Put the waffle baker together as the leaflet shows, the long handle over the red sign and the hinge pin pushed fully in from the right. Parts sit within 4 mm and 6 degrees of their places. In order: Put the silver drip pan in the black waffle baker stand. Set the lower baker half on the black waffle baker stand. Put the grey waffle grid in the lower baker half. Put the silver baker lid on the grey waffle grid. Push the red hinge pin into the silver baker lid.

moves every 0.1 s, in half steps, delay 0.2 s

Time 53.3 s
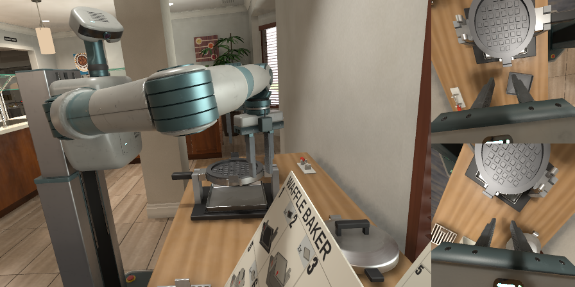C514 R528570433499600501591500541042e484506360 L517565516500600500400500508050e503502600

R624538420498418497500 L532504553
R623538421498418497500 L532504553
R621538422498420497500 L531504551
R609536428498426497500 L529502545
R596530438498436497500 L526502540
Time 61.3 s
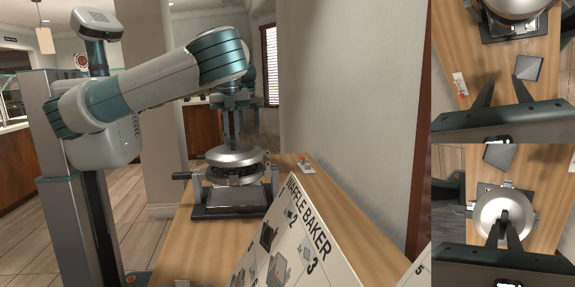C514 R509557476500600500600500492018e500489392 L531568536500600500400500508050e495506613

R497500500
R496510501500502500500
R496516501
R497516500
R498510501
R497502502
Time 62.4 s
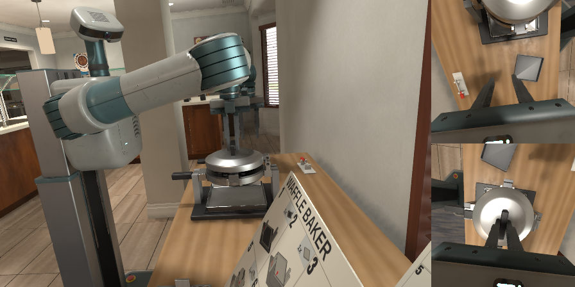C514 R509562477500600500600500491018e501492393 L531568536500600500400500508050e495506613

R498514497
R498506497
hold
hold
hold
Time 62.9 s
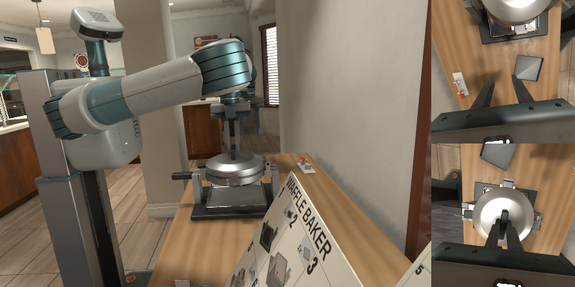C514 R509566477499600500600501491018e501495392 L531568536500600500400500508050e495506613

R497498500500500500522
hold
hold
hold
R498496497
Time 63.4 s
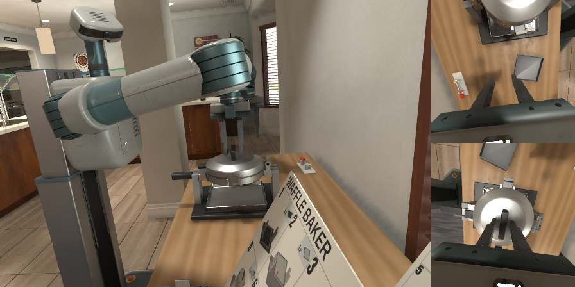C514 R509566477500600500600500491040e501495392 L530567536500600500400501508050e495506613

R498486497
R496470498
R494450499e493468500 L500498500
R490438497 L511502505
R482436495 L527510510
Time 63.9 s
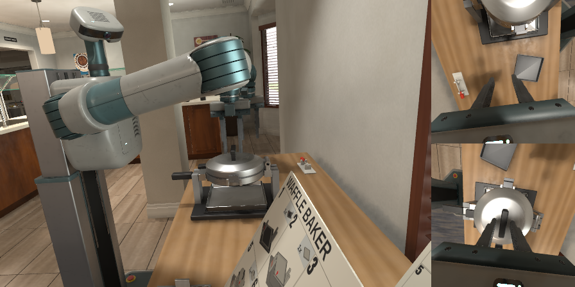C514 R509563477499600500600501491040e501494392 L531568536500600500400500508050e495506613

R470450492 L548520520
R456470489 L571532528
R446486486 L593540538500498500486e513516484
R439498487 L606544543e517520478
R435504484 L612546544
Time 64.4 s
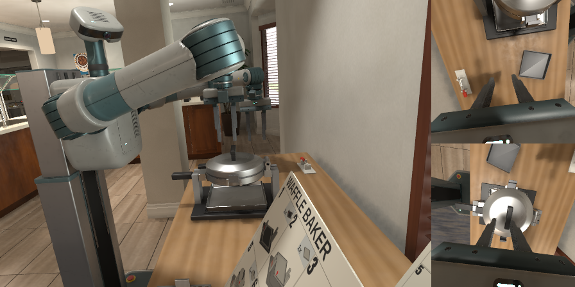C514 R502552475500600500600500491040e498485390 L542573540500600500400500508045e496509612

R434506486 L613548545500498497500
R432508484 L613548545500496497500
R432508484500500500500 L614548547
R432508484e494492492 L615546546
R434506486 L615548546502498496500
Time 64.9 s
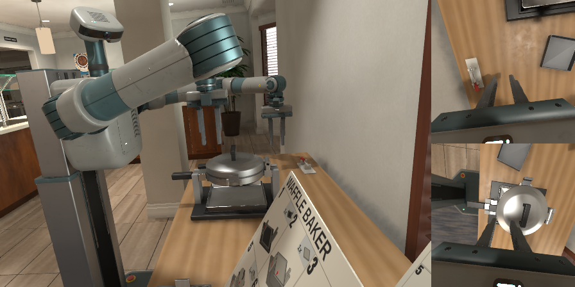C514 R490554472500600500600500491040e497484388 L564583549499600499400499506036e500513607

R436506486 L609544543502498496500
R442506487 L598540539
R453504489 L578532531500498497500
R465502493 L557520521
R478502493 L534512513
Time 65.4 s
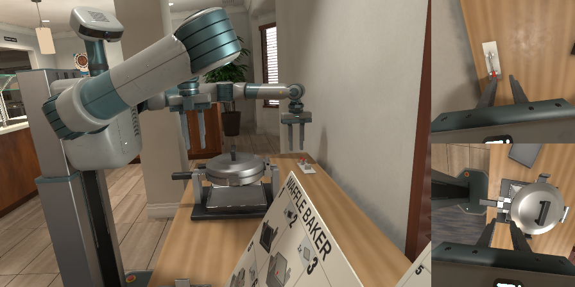C514 R477556470500600500600500491040e496482388 L588593559499600499400499504036e508519591

R488500496
hold
hold
hold
hold
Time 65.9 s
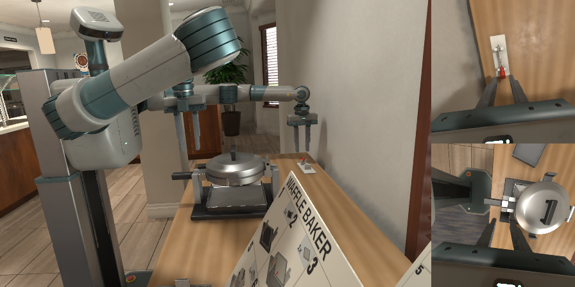C514 R473556469500600500600500491040e496482388 L594596562499600499400499504036e511521582

hold
hold
L496494498
hold
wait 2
L497506500
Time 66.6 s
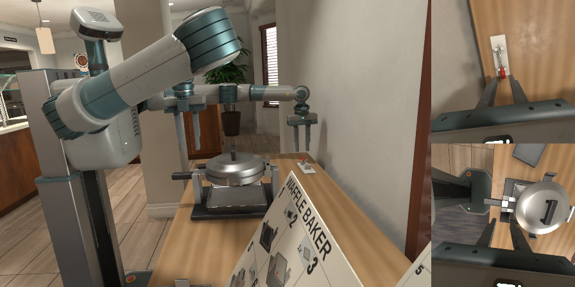C514 R473556469500600500600500491040e496482388 L594595561500600499400500504036e511521583

L497518500
L498536501
L498548501502500499500
L498550501
L496546501
L497532500
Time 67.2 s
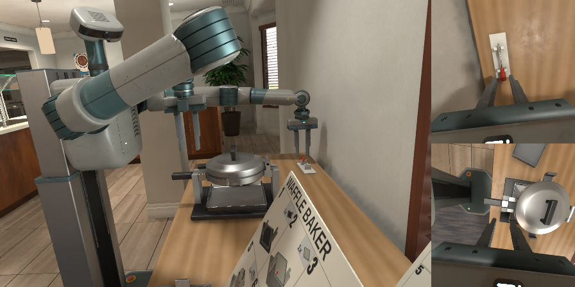C514 R473556469500600500600500491040e496482388 L594603562500600500400500504036e511525581

L496520498
hold
hold
L497498500
hold
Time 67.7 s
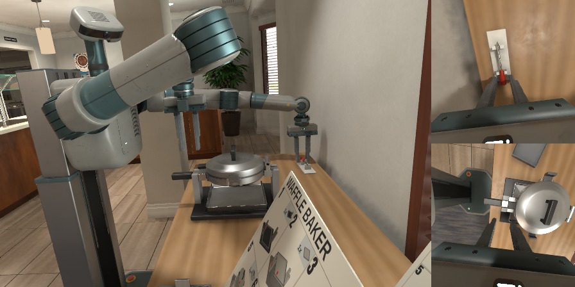C514 R473556469500600500600500491040e496482388 L594608562500600500400500504036e511528580

hold
L496496498500500500464
hold
hold
hold
L497496500
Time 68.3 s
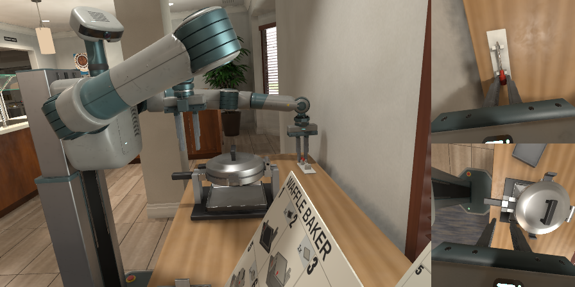C514 R473556469500600500600500491040e496482388 L594608562500600500400500504017e511528580

L497488500
L497478500
L496458498
L491442494500496500500
L481430484500486500500
L469428473500476500500
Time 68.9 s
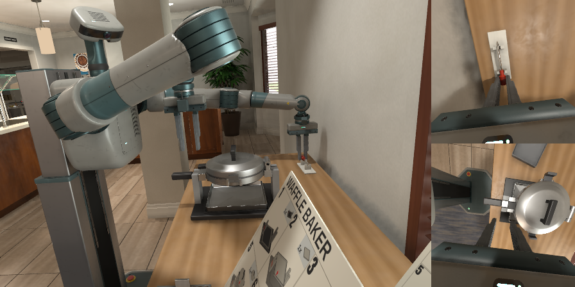C514 R473556469500600500600500491040e496482388 L594605562500600500400500504017e511526581

L453438455500462500500
L442446438498450501500
L433456425498440501500
L429460420498436501500
L428462416498434501500
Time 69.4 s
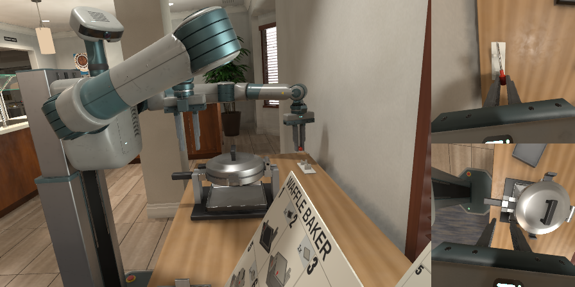C514 R473556469500600500600500491040e496482388 L586591553501600500402501479017e508518590

L427462414500432503500e503480498
L429462410500432503500e505480487
L432462406500434503500e510478476
L434464402498434501500
L435464404498434501500
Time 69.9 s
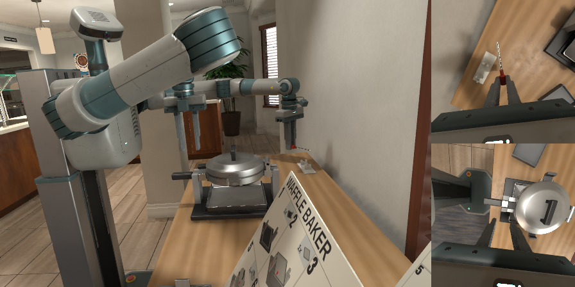C514 R473556469500600500600500491040e496482388 L573583537501600500421501438017e508514592

L439462403498432501500
L441462402498434501500
L443462401500434500500
L444462400500434500500
L449462399500432500500
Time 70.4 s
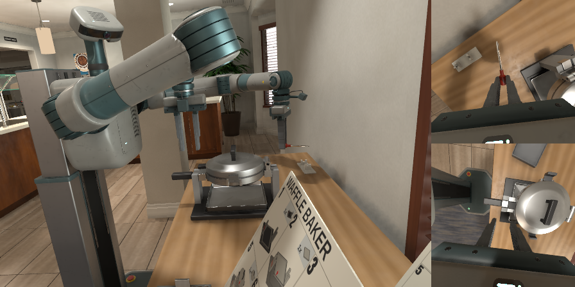C514 R473556469500600500600500491040e496482388 L560576516500600500460500408017e510510585

L451464400498432501500
L453466399498434501500
L456470399498434501500
L459476400500434500500
L461484400500434500500e509480413
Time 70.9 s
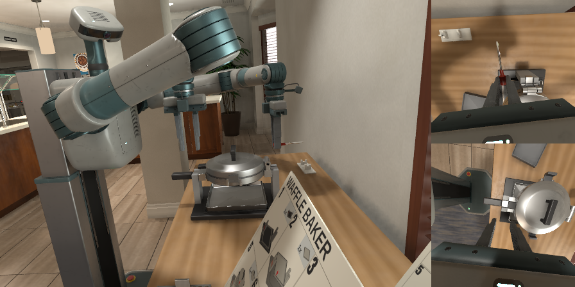C514 R473556469500600500600500491040e496482388 L548568492500600500514500401017e515504568

L464490403500434500500
L466494404500434500500
L469498407498434501500
L472500408497434500500
L473500409499432498500
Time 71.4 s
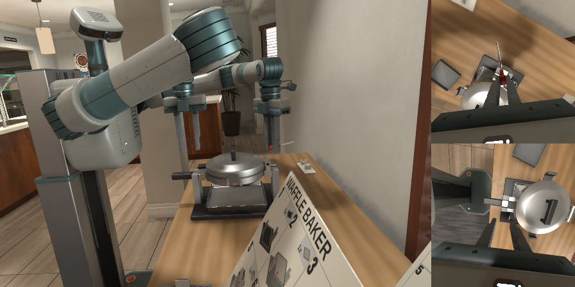C514 R473556468500600500600500491040e496482388 L541565472500600500556500417017e516501553

L474500411499432498500
L475502412500434500500
L478506417500436500500
L480516426499442498500
L483526438499448498500
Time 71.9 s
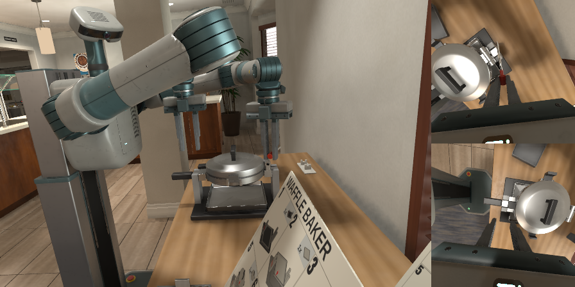C514 R473556468500600500600500491040e496482388 L536566452500600500589500455017e515499535

L487538458499462498500
L490544472497474500500
L494542487497486500500
L497532495
L498518501
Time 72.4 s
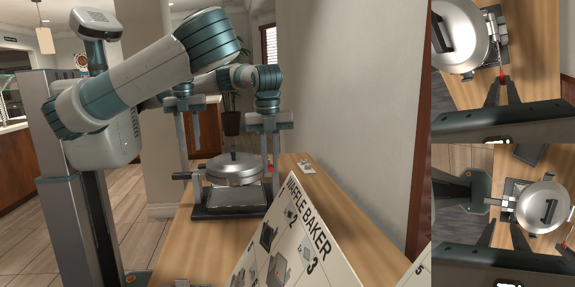C514 R473556468500600500600500491040e496482388 L533572440500600500599500488017e513502523

hold
hold
hold
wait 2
L498498504
L499498506
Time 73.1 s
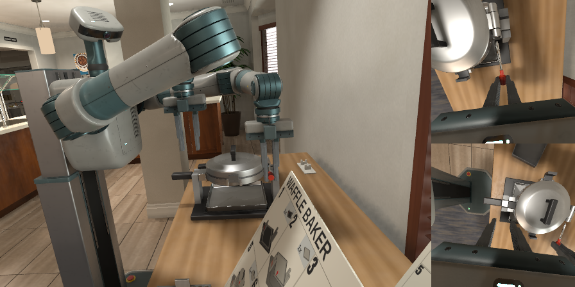C514 R473556468500600500600500491040e496482388 L533577439500600499600500491017e513505522

hold
hold
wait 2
L500498503503500500500
L502498503
L503498508
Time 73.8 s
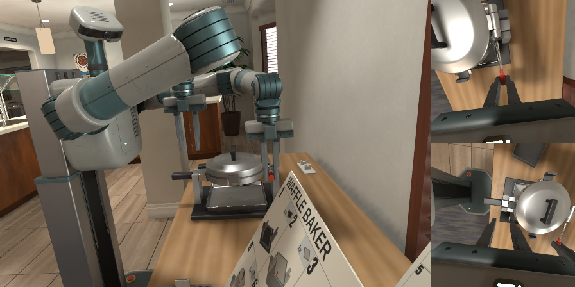C514 R473556468500600500600500491040e496482388 L533577439500600499600500491017e513505523

L502498513
L500498517
L500496517
L499496516
L498498514
